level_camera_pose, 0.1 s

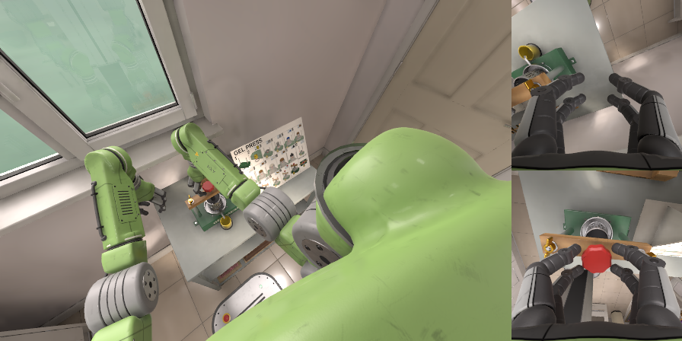R -188 619 381, 0 100 0, 73 0 69, 44, tips 19 -30 146, 18 30 147, -18 30 147, -18 -30 146. L -374 616 288, 0 100 -1, -98 0 -18, 35, tips 19 25 146, 18 -26 146, -18 -25 146, -18 26 146. Base. Camera 851, 0 81 59, 100 0 0
R453655345500600500573500569044t500500500i500500500m500500500r500500500 L407654322500600499402500482035t500500500i500500500m500500500r500500500 B500500500

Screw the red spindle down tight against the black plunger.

R453655345500600500573500568038t500504501i500494500m500494500r500505501 Li500499500r500501500
